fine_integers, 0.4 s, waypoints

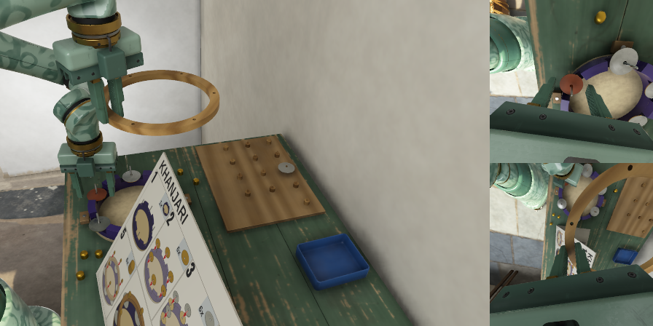R 521 48 335, -1 1 -100, 63 78 0, 15. L 396 168 39, -1 -1 -100, 96 26 -1, 58. Base. Camera 781 -471 676, -6 78 -62, 99 13 6
52096,4843,33490,-10494,-29505,-124,1514,39573,16790,3933,19057,24968,-161,5807,0,0,0

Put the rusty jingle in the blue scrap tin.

52101,4848,33518,-10496,-29511,-155,0,39523,16817,3884,19062,24963,-164,3307,-2,-6,-3
